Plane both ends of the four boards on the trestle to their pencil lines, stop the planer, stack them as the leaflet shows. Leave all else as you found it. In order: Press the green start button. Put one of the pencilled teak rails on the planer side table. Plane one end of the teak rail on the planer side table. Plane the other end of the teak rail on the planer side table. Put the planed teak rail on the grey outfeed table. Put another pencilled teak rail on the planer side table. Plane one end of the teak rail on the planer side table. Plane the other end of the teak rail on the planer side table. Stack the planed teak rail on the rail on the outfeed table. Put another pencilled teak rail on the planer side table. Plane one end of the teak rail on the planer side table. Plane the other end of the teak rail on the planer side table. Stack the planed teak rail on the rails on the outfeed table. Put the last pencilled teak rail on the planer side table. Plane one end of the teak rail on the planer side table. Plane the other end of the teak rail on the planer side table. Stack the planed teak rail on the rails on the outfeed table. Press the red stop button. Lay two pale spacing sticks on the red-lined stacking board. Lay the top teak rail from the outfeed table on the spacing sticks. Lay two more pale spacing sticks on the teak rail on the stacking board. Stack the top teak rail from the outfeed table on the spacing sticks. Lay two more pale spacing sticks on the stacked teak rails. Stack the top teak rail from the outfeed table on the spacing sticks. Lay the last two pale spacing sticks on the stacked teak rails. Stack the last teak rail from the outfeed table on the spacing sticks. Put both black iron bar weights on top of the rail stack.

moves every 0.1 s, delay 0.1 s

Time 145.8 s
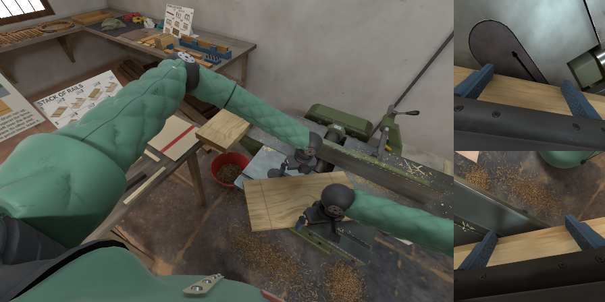C549 R580682313500600497401500490110e682601241 L575682370499600502599501510110e464568384 E516549

R549493495504477501500 L512495459497477498500
R548494497503477501500 L514495457497477498500e518511495
R550495499503477501500 L519496455498477498500
R550495500503477501500 L524497455498478498500
R553497501503478501500 L533499454498479498500
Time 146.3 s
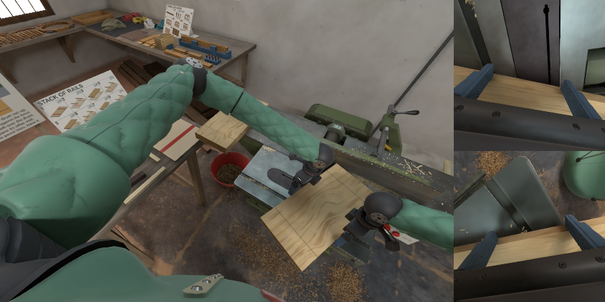C549 R612682306501600498419500442110e689583219 L580682354498600502581500558110e470572383 E516549

R550500503503482502500 L538500460498482498500
R540503509502487502500e501488492 L537502473498488497500e534518486
R525505515502493502500 L531505488498494497500e525515488
R510503515 L520503497498498497500
R500500510 L511500497
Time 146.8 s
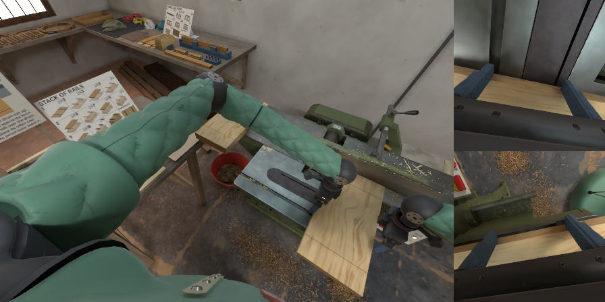C549 R639686307501600498441499419110e689573208 L593686342497600501558501581110e484580378 E516549

R497501509 L507500498
R498502509 L507500499
R500502511 L509501501
R501501511 L510501502
R500500511 L509500501
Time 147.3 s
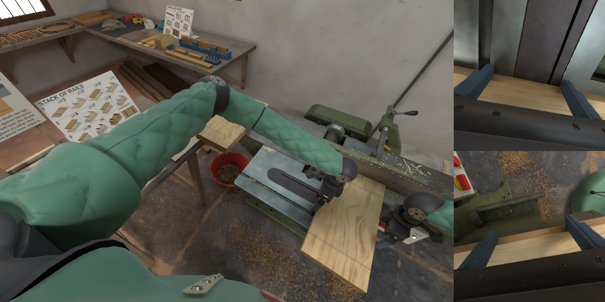C549 R643687310500600499442499419110e691574210 L597687344498600500558501581110e487582378 E516549

R497500509 L507500500
R496499507502500500500
hold
hold
hold
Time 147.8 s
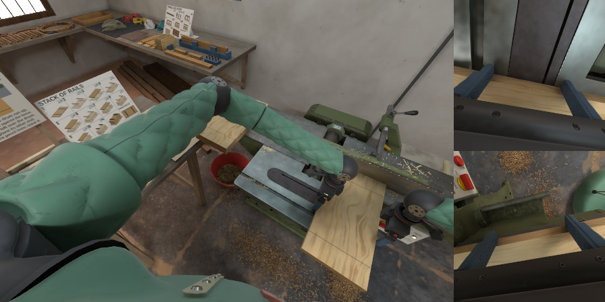C549 R645687312500600499441499419110e691574211 L598687346499600500559501581110e487582378 E516549

hold
R492499506 L503499498
R490499508 L500499500
R486498511 L496499502
R483498513 L493499504
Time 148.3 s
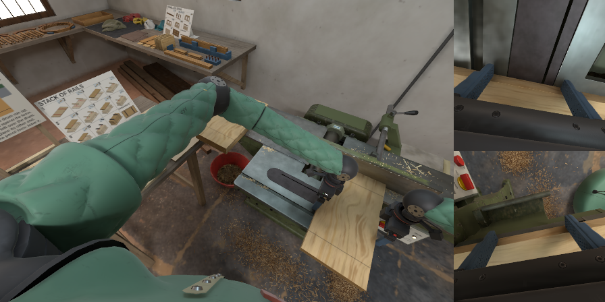C549 R644687312501600499441499419110e690574211 L598687346499600500559501581110e486582378 E516549

R481498513 L491498505
R480498513 L491498505e497499501
R480498512 L491498505
R482497511 L492497504
R482497511 L492497503
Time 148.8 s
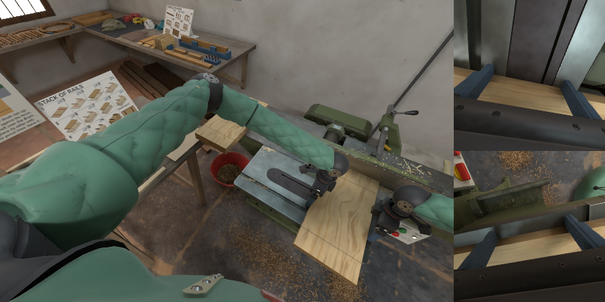C549 R639688316501600499441500419110e689578216 L592688350499600500559501581110e480580380 E516549

R482498512 L492497504
R481497512 L491497504
R479497513 L490497505
R478497514 L488497506
R477497515 L488497507
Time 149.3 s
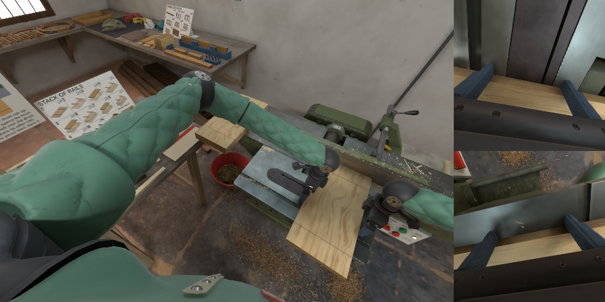C549 R632688321501600499441500419110e689581221 L585687355499600500559501581110e473580381 E516549

R477497515 L487497507
R477497515 L487497507e492499502
R477497515e496509523 L487497507
R477497516 L487497507
R477496516 L487497507
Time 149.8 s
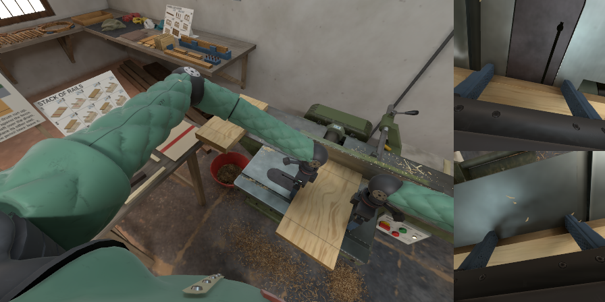C549 R624688327501600499441500420110e688586229 L577688361499600500559500580110e465578384 E516549

R477496516 L487497507
R477497516 L487497507
R477497516 L487498508
R477497515 L487498507
R477497516 L487498508
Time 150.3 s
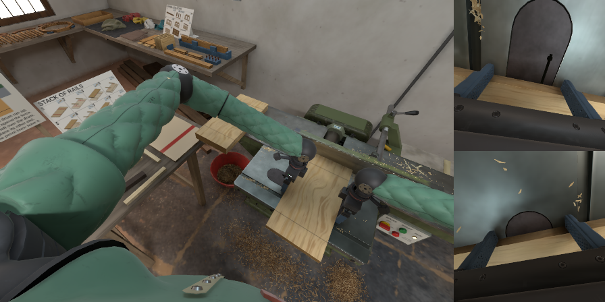C549 R616688333501600499441500419110e686590238 L569687367499600500559500581110e457577385 E516549

R477497515 L488498507e493500501
R477497516 L487498508
R477497516 L488498508
R477497516e491508524 L487498508
R477497516e491507524 L487498508
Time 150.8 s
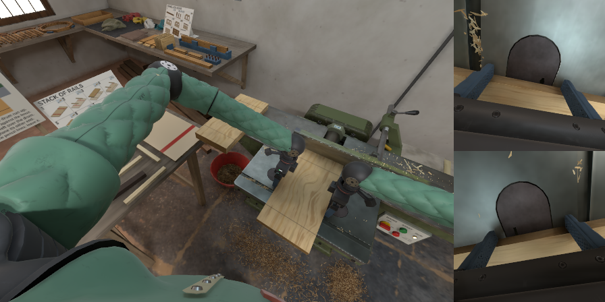C549 R608687339501600499441500419110e683594247 L561687373499600500559500581110e449574386 E516549

R477497516 L488498508
R477497516 L487498508
R477497516 L488498508
R477497516 L487498508
R477497516 L487498509
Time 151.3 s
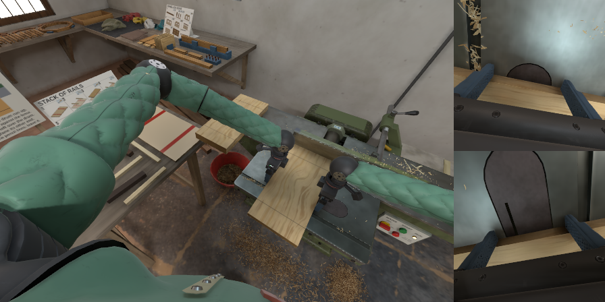C549 R600688344501600499441500419110e680598255 L554687378499600500559500581110e441574387 E516549

R477497516 L487498509e493500500
R477497516 L488498508e494499500
R478497516 L488498508
R478497516 L488498508
R477497516 L488498509
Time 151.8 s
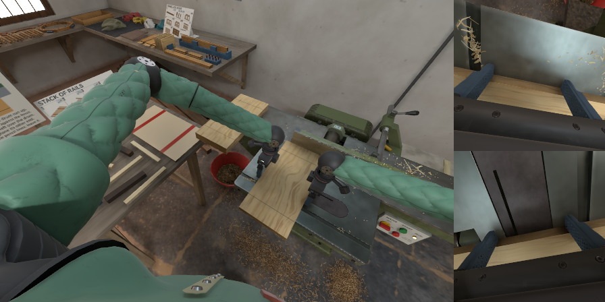C549 R591688351501600499441500419110e675602264 L545687385499600500559500581110e433572386 E516549

R477497516 L488498509
R477497516 L488498508
R478497516 L488498508
R478497515e487505522 L489498508e494500499
R479497515 L489498508
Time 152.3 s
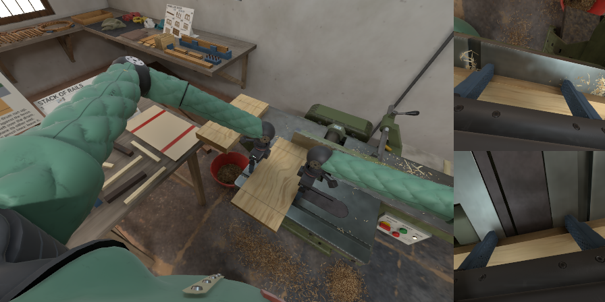C549 R584688357501600499441500419110e671605272 L537687391499600500559500581110e426571386 E516549

R482497513 L492498506
R485497511 L495498503
R489497508
L503498498
hold
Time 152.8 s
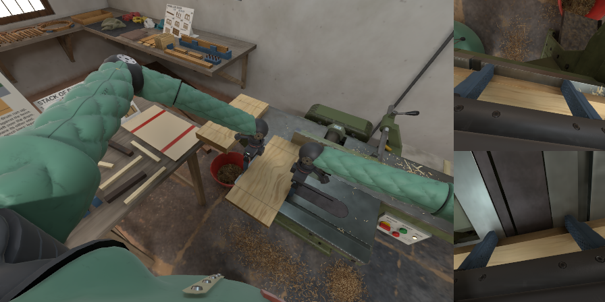C549 R578687361501600499441500419110e668606278 L531687395499600500559500581110e422570385 E516549

hold
hold
R490495505 L504495495
R486489506 L503489494
R480467508 L497467496
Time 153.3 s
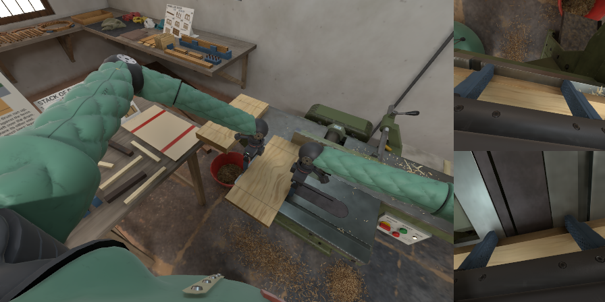C549 R577687361501600499441500419110e667606278 L531687395499600500559500581110e421570385 E516549

R472445512 L489446500e481474499
R459448521 L476450510e472475496
R447463531 L465465520e467485493
R439481539 L457483527e466495491
R437490544 L454492532e467498490
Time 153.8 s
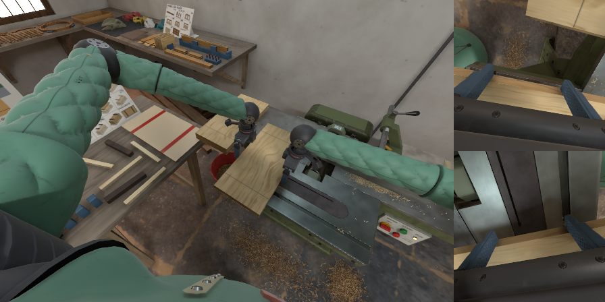C549 R564670368502600499441500419110e661603290 L517670402498600501559500581110e406558383 E516549

R438494544e448507552 L456496532e472501490
R438493544e445505550 L456496532e474503490
R442492544e444504545 L460494533e481504492
R446492548e442503543 L464494537e489506495
R458492555e444498539 L475494544e504508502
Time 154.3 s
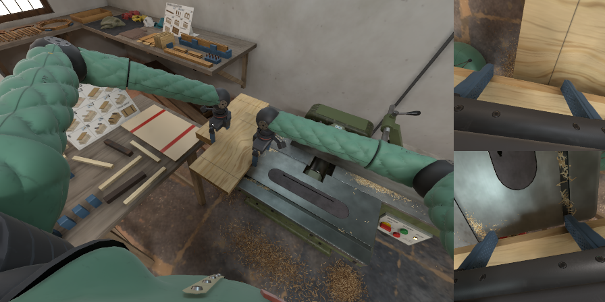C549 R537669389502600498441500419110e637605314 L490669423499600501559500581110e387556374 E516549

R469493563e446495536 L487496551e519512508
R485494566e451493531 L503496555e535515514
R498494567e455492527 L516496556e549518517
R507493567e455489525 L525495557e559520520
R510492565e453488524 L529494555e567524519
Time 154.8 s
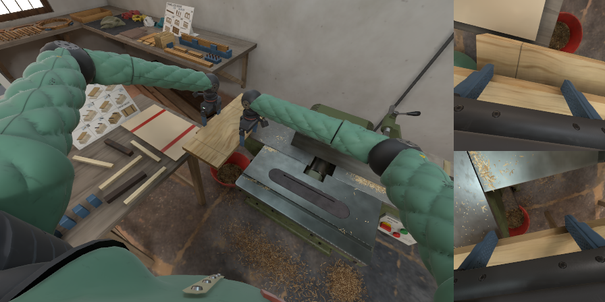C549 R529670421502600498442499419109e615602330 L481669454499600500558501581110e396559377 E516549

R510492561e448488524 L530494552e572527516
R509493558e443489524 L529495548e579530512
R505500545 L524503535
R500510528 L519512518
R495509513 L514512503
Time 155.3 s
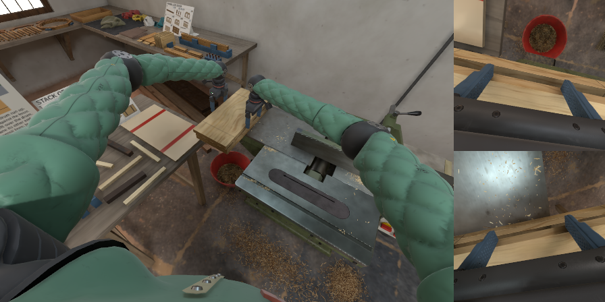C549 R537672450502600498442500419110e595596339 L490671484498600500558501581110e424568383 E516549

R492501505 L512504496
R492497502
hold
hold
hold
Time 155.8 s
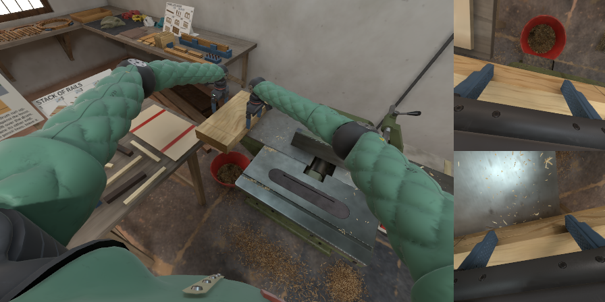C549 R538676454501600498442499419110e591597340 L491675487498600500558502581110e430573383 E516549

hold
hold
hold
L511497493
hold
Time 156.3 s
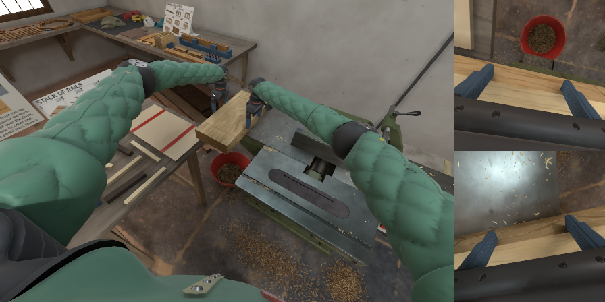C549 R538676454501600498442499419110e591597340 L491675487498600500558502581110e431573384 E516549

hold
hold
hold
hold
R500496496 L503496499
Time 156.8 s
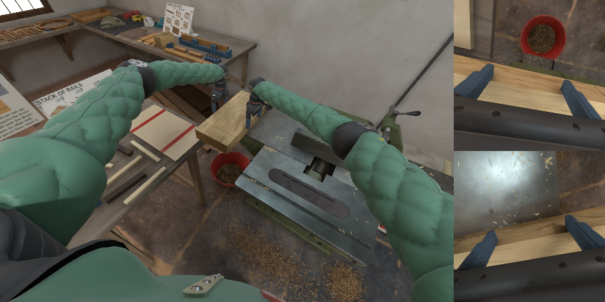C549 R538676454501600498442499419110e591597340 L491675487498600500558502581110e431573384 E516549

R508493491 L495494504
R510483491 L493484505
R506472492 L494473499500500499470e509498501
R510466481501496500500e517489499 L489464487501500499500e484484501
R520468466500492499500e536491490 L477462475502500498500e461479496
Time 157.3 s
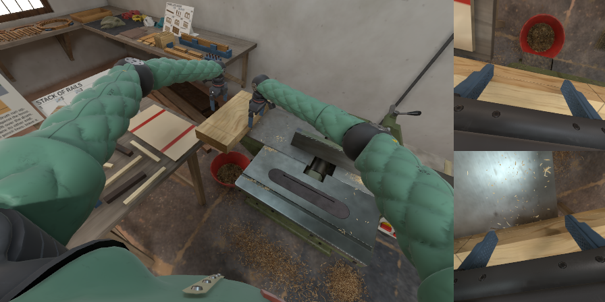C549 R541669451500600500441500419110e599596338 L489670488500600499559501581110e427571383 E516549

R529482453500489498500e546499481 L467475464502501497500e448486490
R534496445500487498500e550506473 L460490456501501497500e443494485
R537504442500487498500e549508469 L458499453501500497500e443499481
R538505442499487498500e547505467 L457500453501500496500e444499477
R537506442499486498500e544503466 L457500453501501496500e446500476
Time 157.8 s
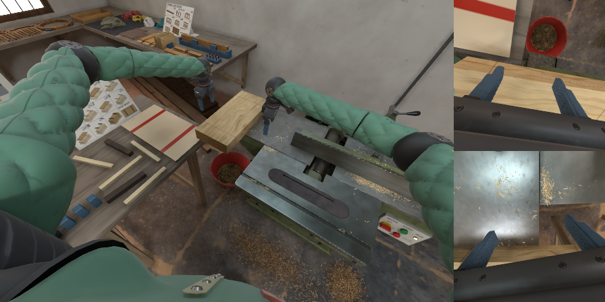C549 R556662427504600502459504409110e630594324 L471660470505600503559494580080e391558376 E516549

R538506440499486498500e545501463 L455500451501501496500e448501470
R537504441499486498500 L457498452501501497500e450502468
R539503442499486499500 L456499452501501497500e454503467
R540503442499485499500 L456499451501500497500e454503463
R541502442499485500500 L456499451502500496500e455501460
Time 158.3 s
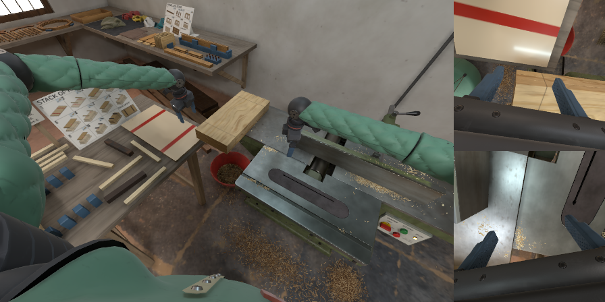C549 R575665397507600504484505401110e657593302 L448661445511599507560488579080e358556357 E516549

R540504443498485500500 L457499452502501497500e459502459
R541501445498485500500 L457497453501501497500
R541500445498484501500 L456496453
R541501444498484502500 L457496452500500498500
R542500445497484502500 L457493453501500498500
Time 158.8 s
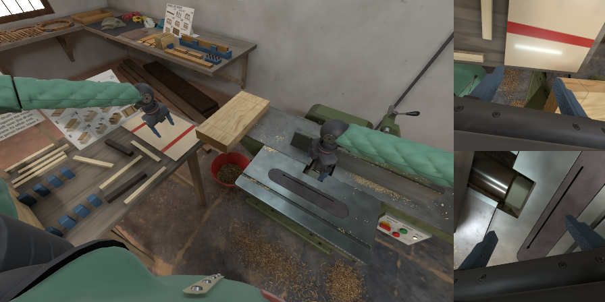C549 R597666367506600504513503401110e678588273 L424659420517598510560482578080e332556330 E516549

R542499446497485502500 L457492453
R542499447498485502500e520480443 L457492453
R541500447498485502500 L456491453
R532499459498488502500 L457488454
R522499471498492501500 L457487454e484503439
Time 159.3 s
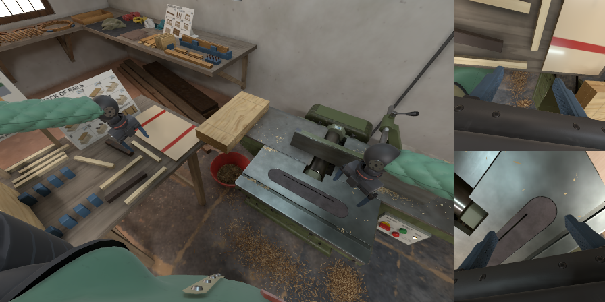C549 R619666339501600502541501409110e691577239 L399656396519598511559480578080e315557297 E516549

R511499486499496500500 L457487455499500501500e487506438
R504500496 L457486456498500501500
L456485455498500502500
L456483454498500503500e497500438
L456480454498499503500e501501440
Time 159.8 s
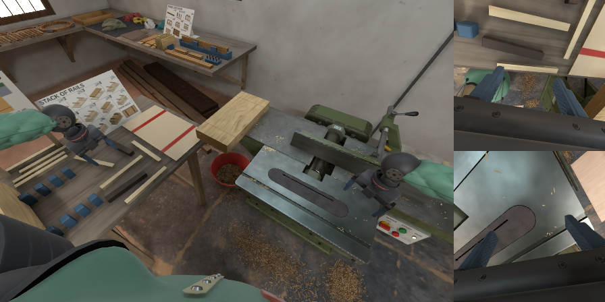C549 R625666332500600500548500412110e693575231 L375649372517598510560482578080e308558261 E516549

L457478454498499503500e504499442
L457479455498500504500e506496445
L457479455497500504500e508493448
L457479456497499504500e510492450
Re500499503 L456477456497499504500e513491451
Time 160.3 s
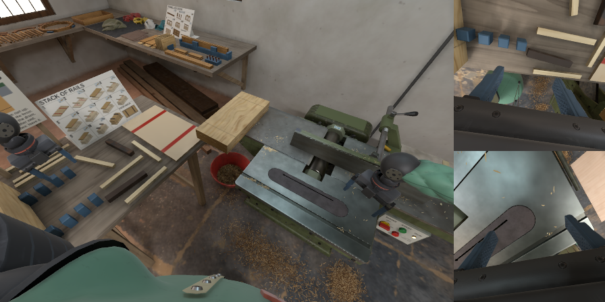C549 R625666332500600500548500412110e693575232 L351638348511599506560488579080e310557227 E516549

L457478456497499504500e513491453
L457478456498499504500e516487457
L455478454497499505500e517487458
L458478456497500505500e517489462
L467482466498500503500e514491471
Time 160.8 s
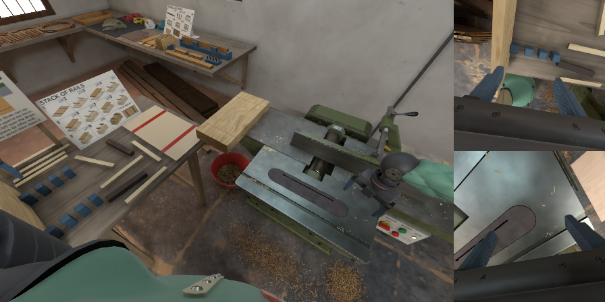C549 R625666332500600500548500412110e693575232 L327627325504600502559496581080e319551199 E516549

Re500501501 L478488477499500502500e509493484
L488493488
hold
hold
hold
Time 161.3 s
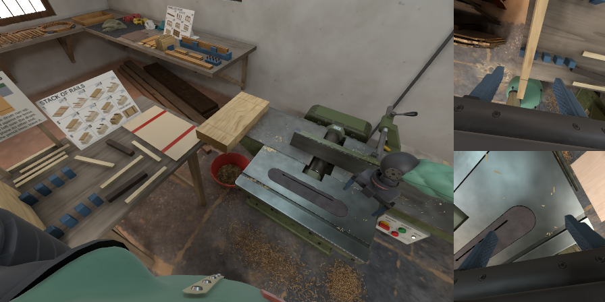C549 R625666333500600500548500412110e692575233 L316622314500600500559500581080e324548190 E516549

hold
hold
R501499498 L502498498
R502499498 L503499498
L502499499
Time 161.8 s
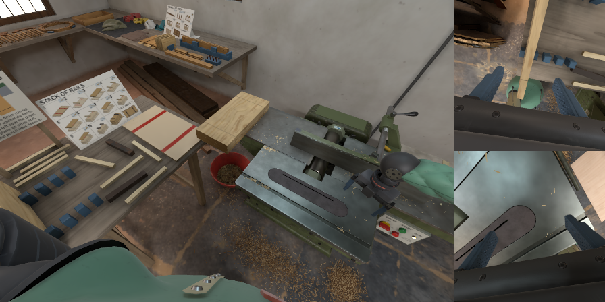C549 R625666332500600500548500412110e693575233 L316622314500600500559500581080e324548190 E516549

hold
hold
hold
hold
hold
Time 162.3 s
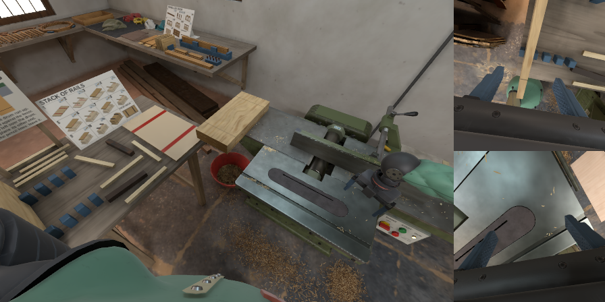C549 R626666332500600500548500412110e693575232 L317622314500600500559500581080e324548190 E516549

hold
hold
hold
L499500499500500500466
L493508503
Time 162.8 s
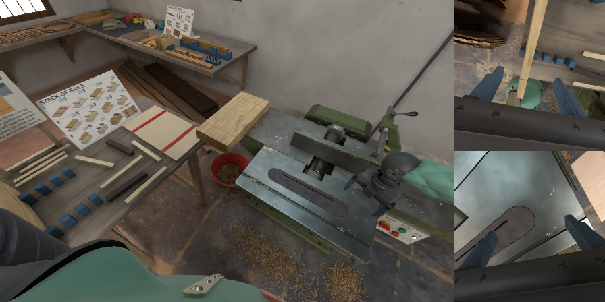C549 R626666332500600500548500412110e693575232 L317622314500600500559500581080e324548190 E516549

L486519509e492506515
L476532517e487511526
L468543522e484514533
Re500498501 L467549522e485513535
L474551517e488514530
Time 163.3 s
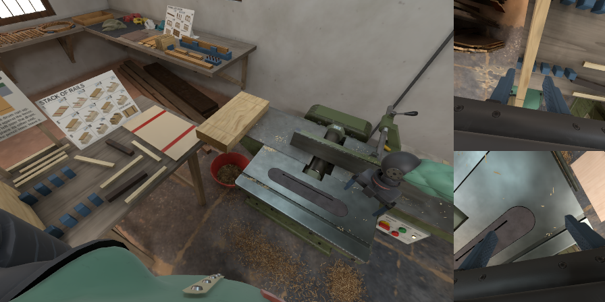C549 R626666333500600500548500412110e692575233 L306636322501600500559500581046e319552200 E516549

Re500500501 L486549508e491513523
L496547501e494513518
L501536498e496508512
L502524498500500501460e497506509
L500512499500500501460
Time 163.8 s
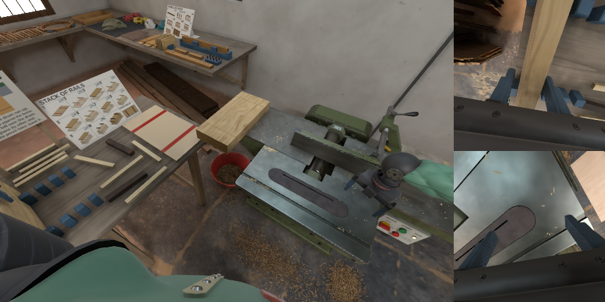C549 R626666332500600500548500412110e693574232 L300662326501600500559500581046e315559211 E516549

L500503499500500500460
R500499499 L501499499501500500465
hold
hold
hold
